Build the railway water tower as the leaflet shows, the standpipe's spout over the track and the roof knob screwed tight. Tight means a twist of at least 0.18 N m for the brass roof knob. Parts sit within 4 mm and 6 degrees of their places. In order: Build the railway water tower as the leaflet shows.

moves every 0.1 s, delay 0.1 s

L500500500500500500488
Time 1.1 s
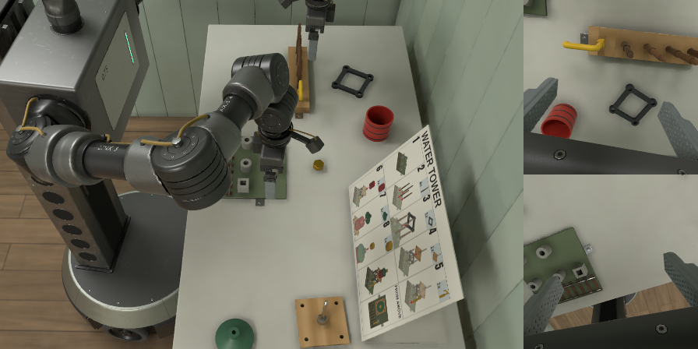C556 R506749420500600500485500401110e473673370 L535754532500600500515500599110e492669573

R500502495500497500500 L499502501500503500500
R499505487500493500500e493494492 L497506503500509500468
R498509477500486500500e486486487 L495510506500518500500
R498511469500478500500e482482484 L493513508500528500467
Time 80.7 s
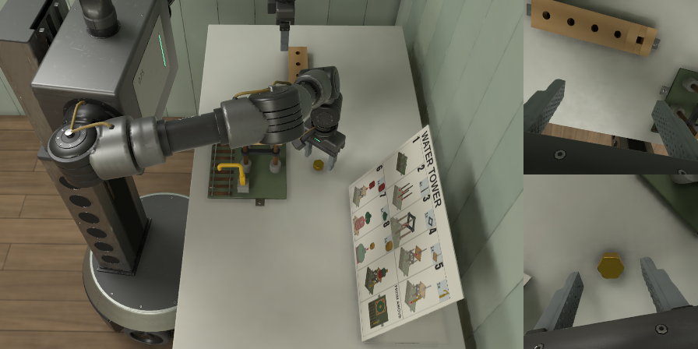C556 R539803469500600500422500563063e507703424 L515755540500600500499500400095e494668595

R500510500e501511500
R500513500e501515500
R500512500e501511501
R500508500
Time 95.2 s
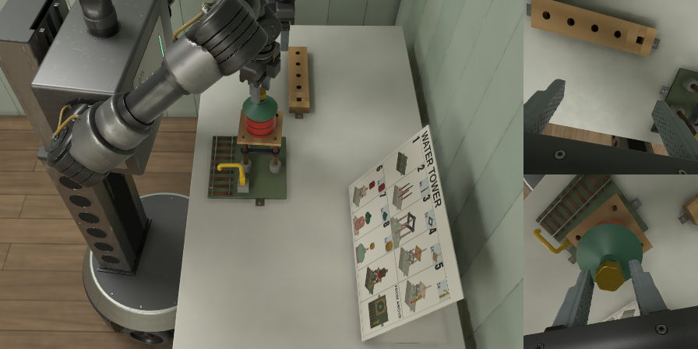C556 R499746477500600500539500592040e485649420 L515755540500600500499500400095e494668595

R499500500500438500500
R500500499499439500500e489490506
R500500499500439500500
R500500500500439500500
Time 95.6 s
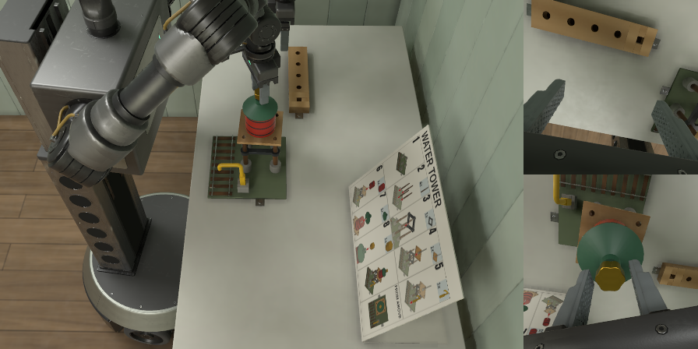C556 R499746477500600500454500589040e481645422 L515755540500600500499500400095e494668595

R500499500500439500500e489491507
R500500500500439500500
R500500500500439500500
R500500500500439500500
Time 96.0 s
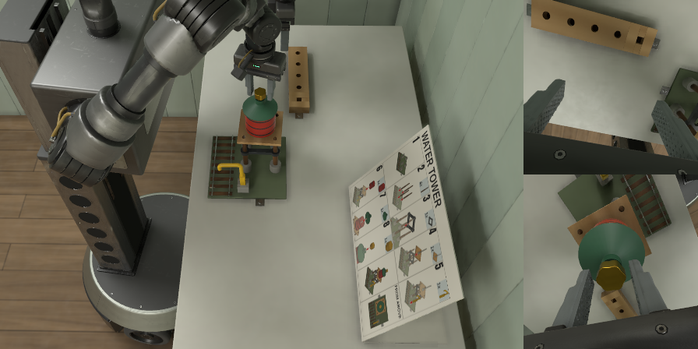C556 R499746477500600500403500522040e477642425 L515755540500600500499500400095e494668595

R500499500500439499500
R500500500500440500500e495497503
R500500500500439500500e499500500
R500500499499438500500e502501499
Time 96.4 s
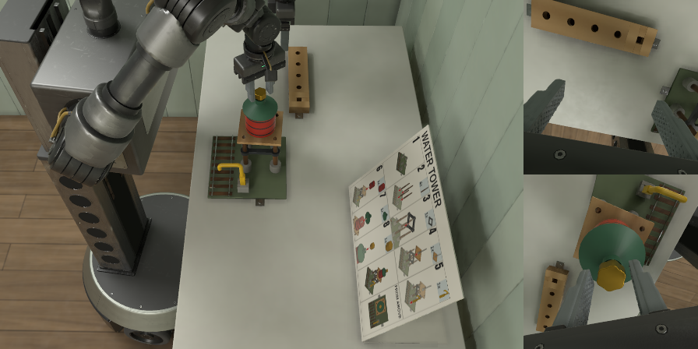C556 R499746477501600500420501441040e474640427 L515755540500600500499500400095e494668595

R500500499499439500500
R500500500500442500460
R499500500500462500500
R499499500500486500500
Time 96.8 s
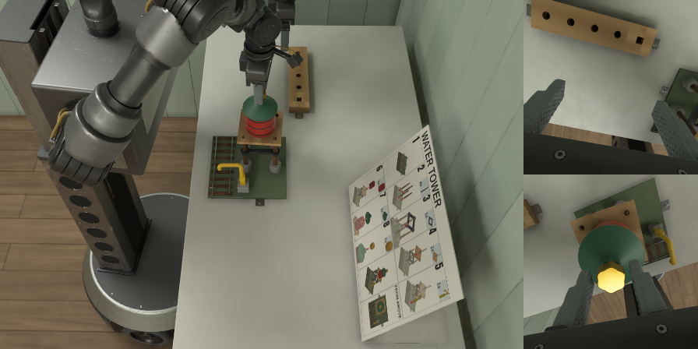C556 R499746477501600500493500400040e473639428 L515755540500600500499500400095e494668595

R500499500500519500500
R501500500500545500500
R500500500500559500500e509506494
R500500500501562500500
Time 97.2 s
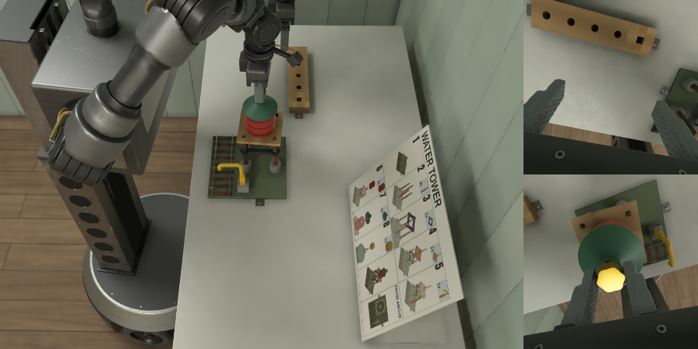C556 R499746477501600500477500403029e474640427 L515755540500600500499500400095e494668595

R500500500501562500500
R500500500501562500500
R500500500501562500500e509507494
R500500500501562500500
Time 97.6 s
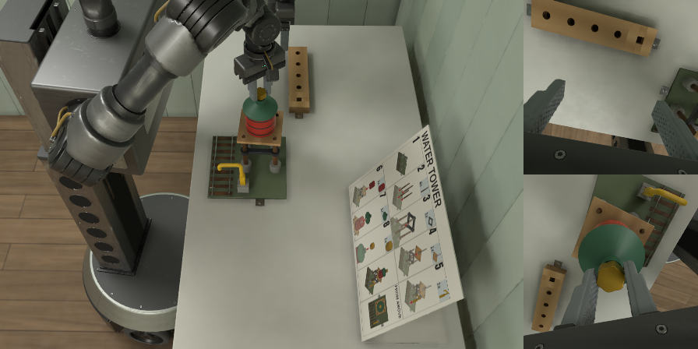C556 R499746477501600500410500456029e479643424 L515755540500600500499500400095e494668595

R499500500501562500500
R500500500501562500500
R500500500500562500500
R500500500500562500500e508508496
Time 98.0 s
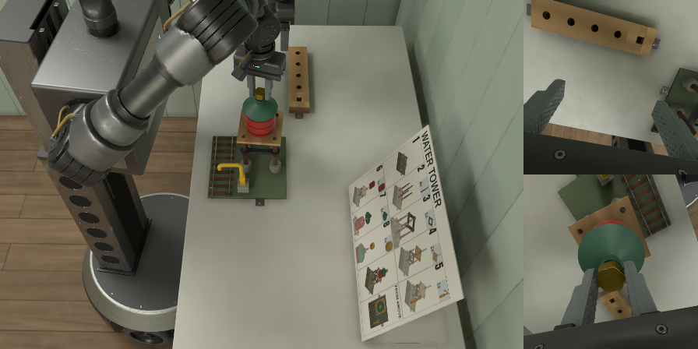C556 R499746477500600500409500541029e483647421 L515755540500600500499500400095e494668595

R499500500500562500500
R499500500500562500500
R500500500500562500500
R501500500501562500500e508509496
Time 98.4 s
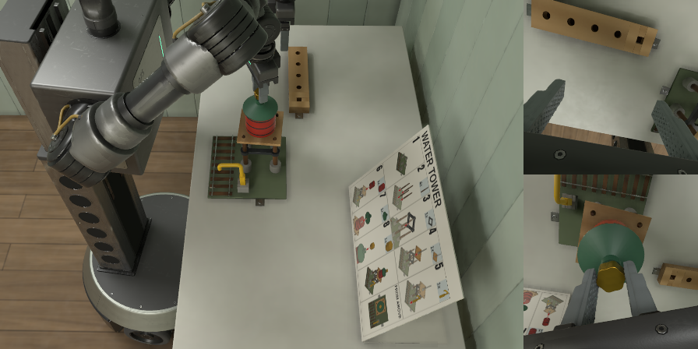C556 R499746477500600500474500597029e487651420 L515755540500600500499500400095e494668595

R500500500501563499500
R500500500500562500500
R500500500501562500500
R500500500501562500500e507509497
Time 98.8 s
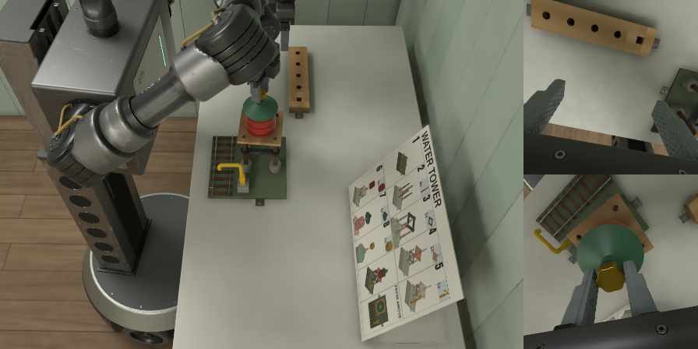C556 R499746477500600500559500581029e490655418 L515755540500600500499500400095e494668595

R500500500501562500500
R500500500500561500500
R500500500500561500500e505508499
R499500500501562499500e499499500
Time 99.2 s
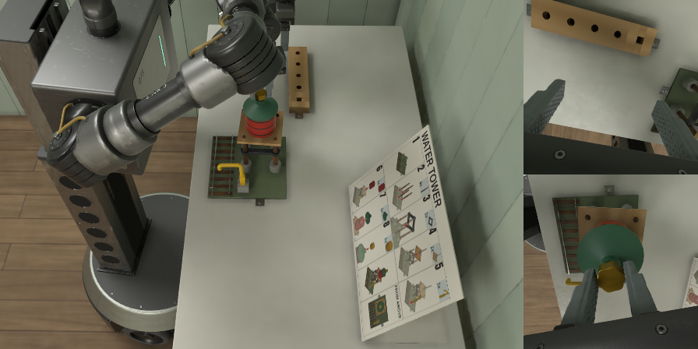C556 R499746477500600500600500507029e493659417 L515755540500600500499500400095e494668595

R500500500501562499500
R500500500500558500500e503504499
R500500500500538500500
hold
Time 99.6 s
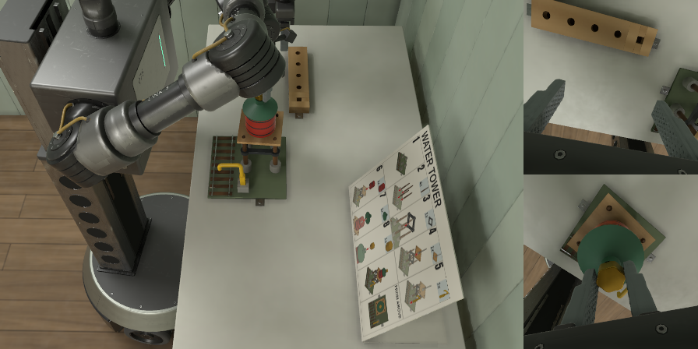C556 R499746477500600500569500428029e494660417 L515755540500600500499500400095e494668595

R500499500500503499500
hold
hold
R500500500500498500511
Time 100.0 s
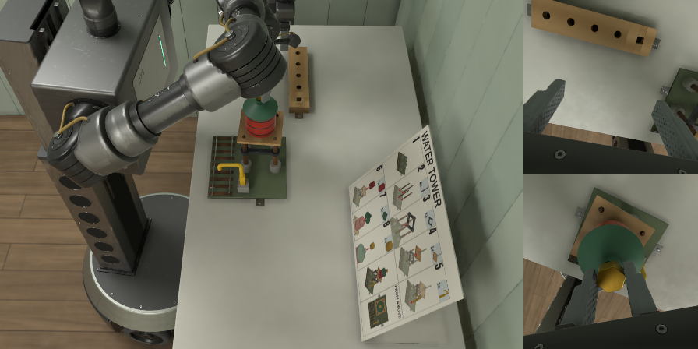C556 R499746477501600500559500419029e494661417 L515755540500600500499500400095e494668595

R500500500500492500500
R500500500500472500500
R499499500500452500500
R499499500500441500500e492489502
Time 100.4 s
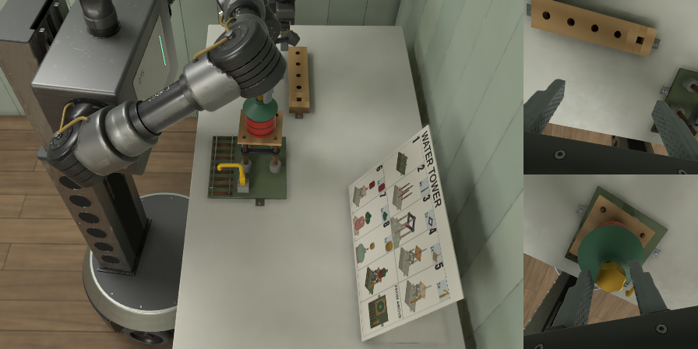C556 R499746477500600500572500430040e494660417 L515755540500600500499500400095e494668595

R500500499500439499500
R500500499500439499500
R500500500499439500500e492489503
R500500500499439500500
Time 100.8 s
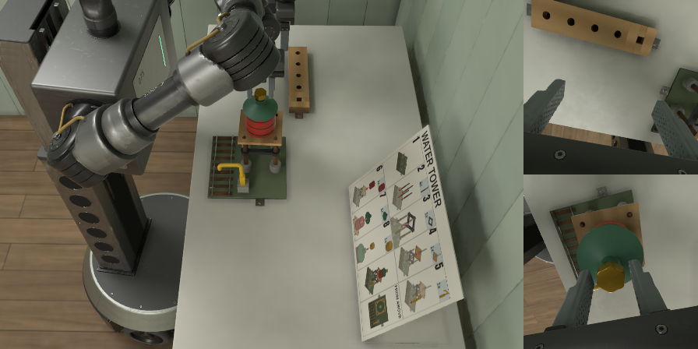C556 R499746477501600501600499508040e491656417 L515755540500600500499500400095e494668595

R500500500500439500500
R500499500500439500500e491489503
R500499500500440500500
R500500499500439499500
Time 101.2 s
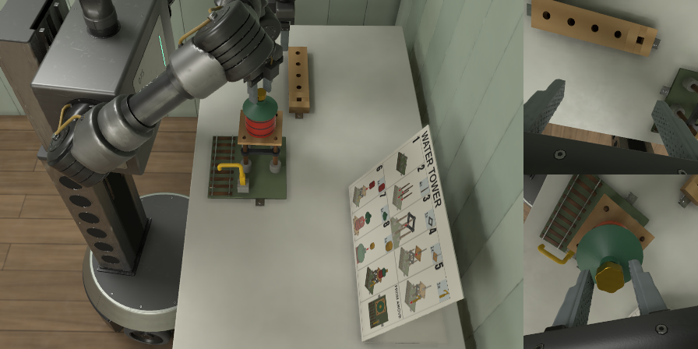C556 R499746477500600500558500581040e488652419 L515755540500600500499500400095e494668595

R499500500500439500500e490490504
R500500500500438500500
R500500500500439500500
R500500500500439500500
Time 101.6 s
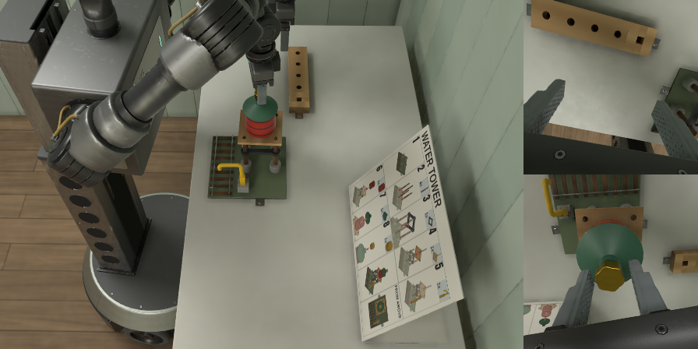C556 R499746477500600500475500597040e484648421 L515755540500600500499500400095e494668595

R500500500500439500500e489489507
R500499500500440500500
R499499499500439500500
R499500499500438500500
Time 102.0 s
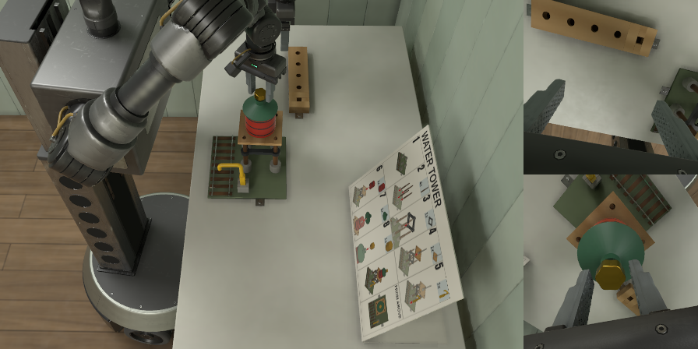C556 R499746477500600500410500544040e480644424 L515755540500600500499500400095e494668595

R500500500500439499500e488492507
R501500500500439499500
R500500500500440500500
R500499500499439500500e497497503
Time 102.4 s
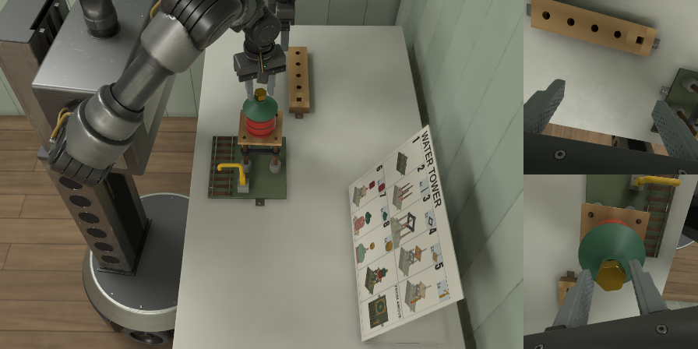C556 R499746477501600500409501460040e475641426 L515755540500600500499500400095e494668595

R500499500499439500500
R500500500500439500500
R500500500500442500460e498499501
R499500500500461500500
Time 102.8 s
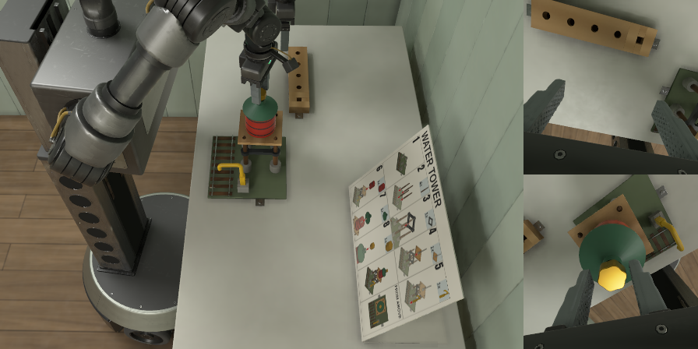C556 R499746477501600500472500404040e473639428 L515755540500600500499500400095e494668595

R500500500500485500500
R500500499500519500500
R500500500500546500500
R500500500500559500500
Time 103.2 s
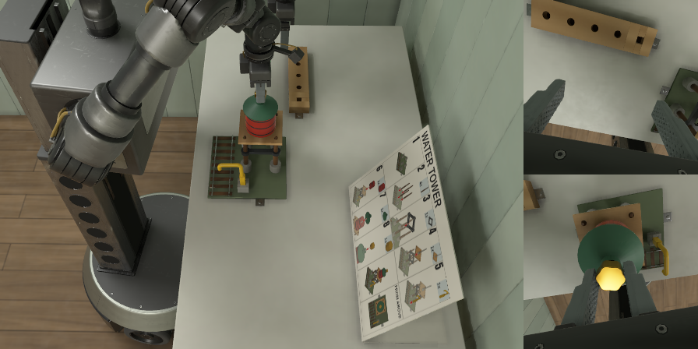C556 R499746477501600500495500400028e474640427 L515755540500600500499500400095e494668595

R500500500501562500500
R500500500501562500500
R500500500501562500500
R500501500501562500500
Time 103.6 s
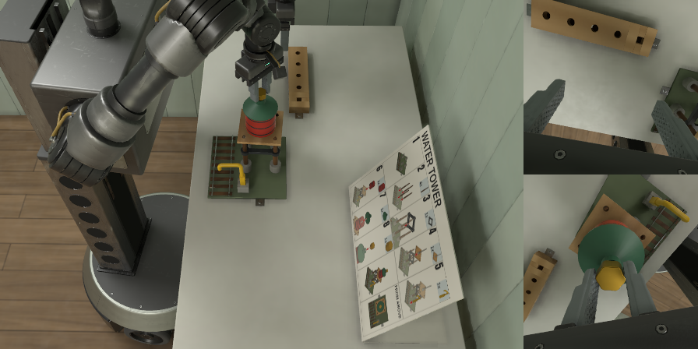C556 R499746477501600500421501439028e479643424 L515755540500600500499500400095e494668595

R500501500501562500500e510508494
R500501500501562500500
R500500500501562500500
R500500500501562500500
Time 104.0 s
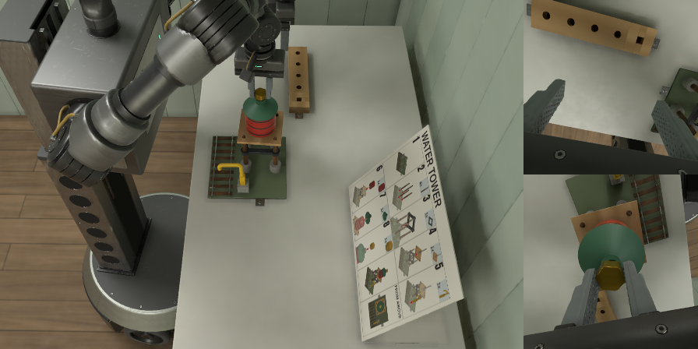C556 R499746477500600499402501522028e483647422 L515755540500600500499500400095e494668595

R500500500501562500500e508509495
R499500500500562500500
R499500500500562500500
R500501500501563500500
